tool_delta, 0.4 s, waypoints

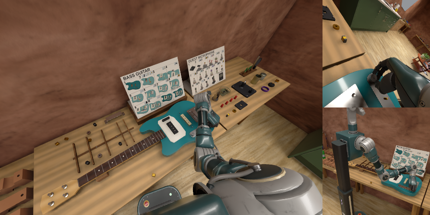R 319 700 397, -1 100 -2, 85 0 -53, 5, tips 5 40 121, 23 66 124, 5 55 122, -10 43 56, -22 42 51. Base. Head -17 53. Camera 771, 0 80 60, 100 0 0

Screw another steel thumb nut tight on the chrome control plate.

R507500499500501500524t511483504i500503501m501515504r500498509l500498505 B500500500 E499500
